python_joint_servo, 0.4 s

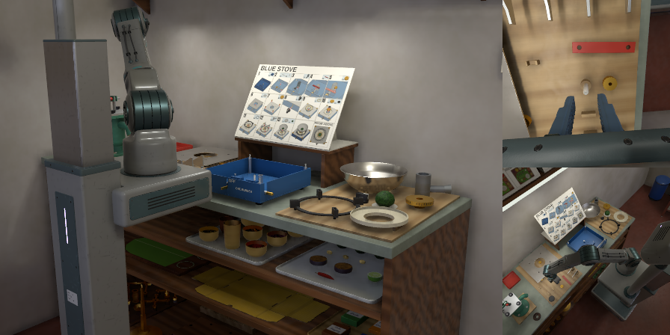R joints -62 47 -16 91 17 45 128, 416 436 90, -1 -1 -100, -100 0 1, 30. Torso joints 517. Base. Camera -882 -1181 508, 74 64 -23, 65 -76 0
arm.servo_j([-1.078, 0.824, -0.283, 1.590, 0.296, 0.782, 2.234])
arm.gripper.move(0.030)
torso.move(0.517)
base.move(0.000, 0.000, 0.000)

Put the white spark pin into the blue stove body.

arm.servo_j([-1.069, 0.848, -0.274, 1.594, 0.305, 0.753, 2.224])
